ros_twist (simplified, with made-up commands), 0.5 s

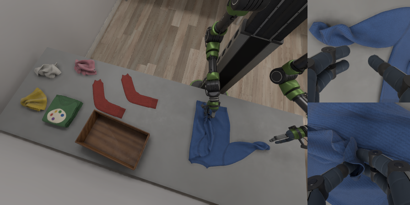R 403 -93 829, 36 13 -93, -75 -55 -36, 0, tips 0 -9 145, 12 5 147, -12 6 147. L 446 301 932, 34 -24 -91, 36 -86 37, 25, tips 0 22 146, 12 -20 147, -12 -21 147. Base. Camera 796 -367 1835, -32 -12 -94, -37 93 1

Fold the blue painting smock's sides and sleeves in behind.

right_twist: {linear: {x: -0.008, y: -0.006, z: -0.011}, angular: {x: -0.04, y: 0.14, z: 0.00}}
right_gripper: {position: 0.039}
right_thumb: {thumb_x: 0.000, thumb_y: -0.102, thumb_z: 0.032}
right_index: {index_x: 0.000, index_y: 0.091, index_z: 0.023}
right_middle: {middle_x: 0.000, middle_y: 0.092, middle_z: 0.022}
left_twist: {linear: {x: 0.000, y: 0.000, z: 0.000}, angular: {x: 0.00, y: 0.00, z: 0.00}}
left_gripper: {position: 0.026}
left_thumb: {thumb_x: 0.000, thumb_y: 0.000, thumb_z: 0.000}
left_index: {index_x: 0.000, index_y: 0.000, index_z: 0.000}
left_middle: {middle_x: 0.000, middle_y: 0.000, middle_z: 0.000}
cmd_vel: {linear: {x: 0.000, y: 0.000}, angular: {z: 0.000}}
